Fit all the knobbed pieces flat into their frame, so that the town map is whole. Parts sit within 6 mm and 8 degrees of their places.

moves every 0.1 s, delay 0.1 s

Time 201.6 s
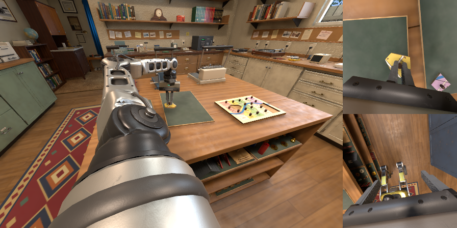C535 R575520212500600500530500405110e561481143 L500585398498599485400499506010e456526350 E572535

L552500494501474499500
L552499494501474500500
L551500494500473500500
L551501494500473499500
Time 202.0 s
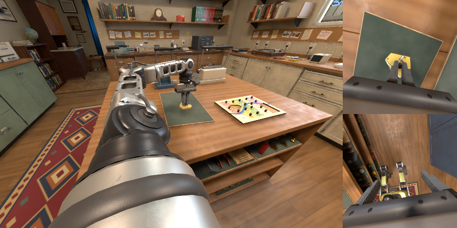C535 R575520212500600500530500405110e561481143 L523585395504599486406499467010e467533354 E572535

L550500495500474499500
L545500495500476500500
L539500495500480500500
L530500497500485500500
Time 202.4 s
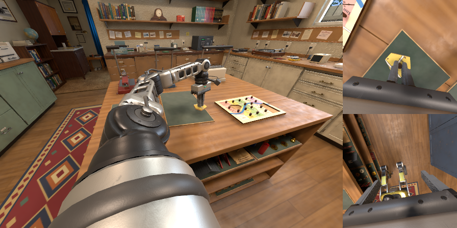C535 R575520212500600500530500405110e561481143 L545585392509599489425499433010e482540356 E572535

L520500498500489500500
L512500499501493500500
L506500500
L502500500500499499500e500496501
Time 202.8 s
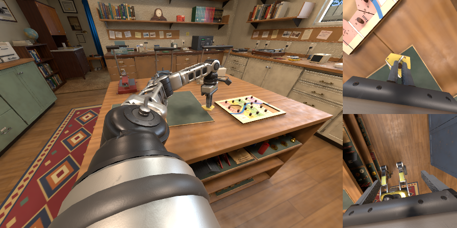C535 R575520212500600500530500405110e561481143 L555585391511599491439500421010e490542356 E572535

hold
L500500500500500500500
L500500499
hold
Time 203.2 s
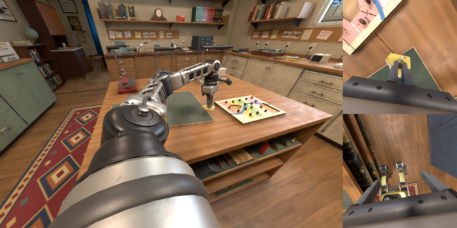C535 R575520212500600500530500405110e561481143 L556585391512599491439500420010e490541356 E572535

B501500500
B508500500
B520500500
B534500500
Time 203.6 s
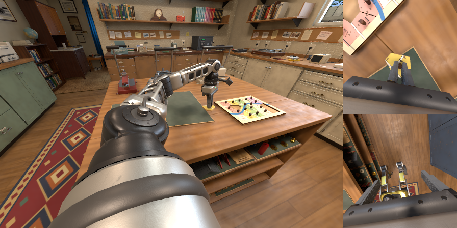C535 R575520212500600500530500405110e561481143 L556585391512599491439500421010e490541356 E572535

B546500500
B554500500
B558500500
B559500500
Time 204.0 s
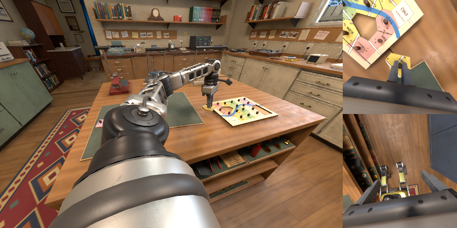C535 R575520212500600500530500405110e561481143 L556585391512599491439500421010e490541356 E572535

B556500500
B549500500
B538500500
B526500500
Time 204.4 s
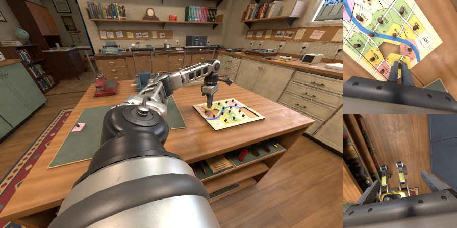C535 R575521212500600500530500405110e560481143 L555585391511599491439500421010e489541355 E572535

B512500500
L499499500
hold
hold
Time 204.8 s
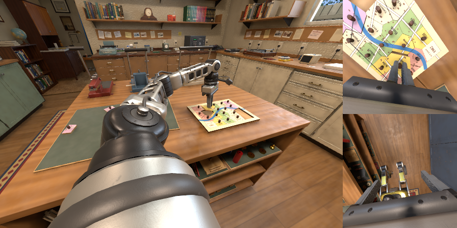C535 R575520212500600500530500405110e561481143 L555585391511599491439500421010e490541356 E572535

hold
hold
hold
hold
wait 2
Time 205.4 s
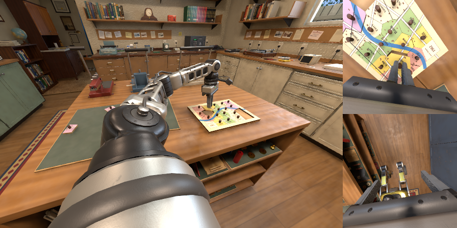C535 R575520212500600500530500405110e561481143 L555585391511599491439500421010e490541356 E572535

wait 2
L501502500
L501504500
L501507501500501501500
L502508501
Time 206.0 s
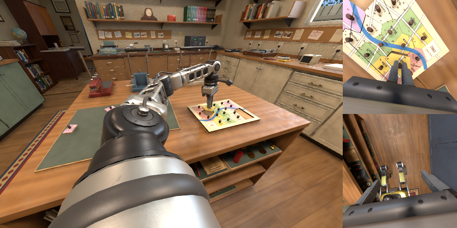C535 R575520212500600500530500405110e561481143 L556586391511599491439500421010e490541356 E572535

L502510500
L500511500
L499510500
L500507500
